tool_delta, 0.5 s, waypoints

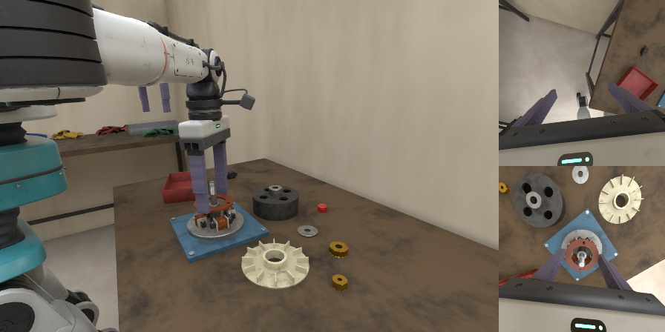R -86 216 496, 0 100 0, -30 0 -95, 83. L -351 53 968, 0 100 0, 78 0 -63, 128. Base. Camera 292, -1 29 96, 100 5 0

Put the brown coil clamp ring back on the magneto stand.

R500500507500500498490 L500500500 B500500500
